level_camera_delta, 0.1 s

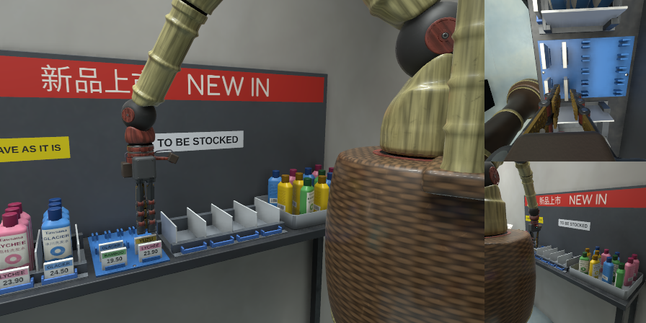R -251 289 795, 0 100 0, -48 0 87, 22. Base. Camera 368, 0 16 99, 100 0 0

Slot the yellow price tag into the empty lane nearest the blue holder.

R499505500 B500500500
